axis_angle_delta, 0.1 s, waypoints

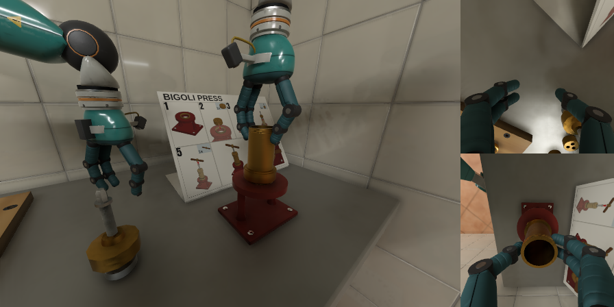R 480 -60 179, 2 0 -100, 79 61 1, 41, tips 0 -28 145, 12 30 146, -12 31 147. L 474 220 76, 1 0 -100, -32 -95 -1, 57, tips 0 38 146, 12 -36 147, -12 -36 147. Base. Head 0 17. Camera 196 1 228, 96 0 -30, 0 -100 0

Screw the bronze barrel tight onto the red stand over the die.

right position: 0.0 0.0 0.0; rotation: 0.00 0.02 -1.00 40.1; gripper: 2.7; thumb: 0.0 3.1 -1.3; index: 0.0 -2.7 -0.9; middle: 0.0 -2.8 -0.9
left position: 0.0 -0.1 0.1; rotation: 0.45 -0.89 -0.05 0.8; gripper: 5.8; thumb: 0.0 0.0 0.0; index: 0.0 -0.1 0.0; middle: 0.0 -0.1 0.0
base: 0.0 0.0 0.0
head: 0.1 0.0
